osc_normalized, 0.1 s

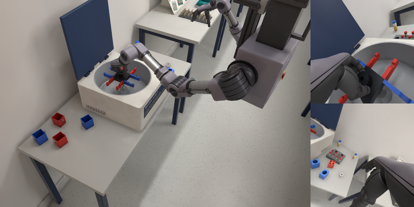R 504 -400 402, 0 0 -100, 100 0 0, 96, tips 15 -12 123, 26 105 124, 5 106 125, -16 106 122, -40 102 103. L 710 148 222, 0 0 -100, -98 19 0, 33, tips 15 -21 124, 23 -70 125, 5 -69 125, -12 -43 55, -28 -40 51. Base. Camera -139 1009 1183, 40 -58 -71, -80 -60 4

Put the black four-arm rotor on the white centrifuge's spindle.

[0.000, 0.000, 0.000, 0.000, 0.000, 0.000, -1.00, 0.000, 0.000, 0.000, 0.000, 0.000, 0.000, 0.000, 0.000, 0.000, 0.000, 0.000, 0.000, 0.000, 0.000, 0.000, -0.014, -0.002, -0.029, 0.000, 0.000, 0.000, 0.62, 0.000, 0.000, 0.000, 0.000, 0.000, 0.000, 0.000, 0.000, 0.000, 0.000, 0.000, 0.000, 0.000, 0.000, 0.000, 0.000, 0.000, 0.000]
